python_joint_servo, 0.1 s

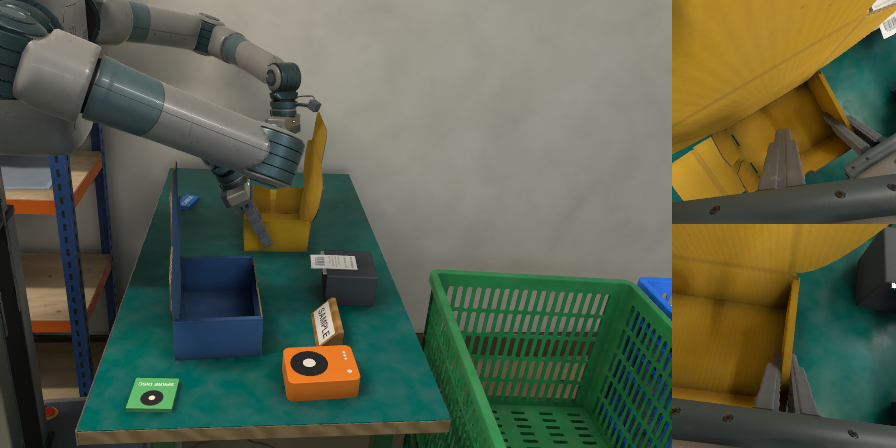R joints 68 -5 -111 99 -140 88 -61, 494 138 33, 46 -3 -89, -7 -100 0, 9. L joints 75 54 -90 114 79 -73 35, 547 252 146, 5 -16 -99, -43 -89 12, 0. Torso joints 810. Base. Camera 358 -1138 695, 21 88 -43, 98 -19 9
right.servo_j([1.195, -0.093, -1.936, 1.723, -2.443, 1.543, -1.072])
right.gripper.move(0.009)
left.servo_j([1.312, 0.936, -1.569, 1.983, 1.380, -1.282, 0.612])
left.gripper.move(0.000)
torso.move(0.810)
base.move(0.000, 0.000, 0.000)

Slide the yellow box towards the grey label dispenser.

right.servo_j([1.218, 0.001, -1.943, 1.774, -2.444, 1.505, -1.091])
right.gripper.move(0.000)
left.servo_j([1.325, 0.989, -1.569, 1.907, 1.393, -1.347, 0.678])
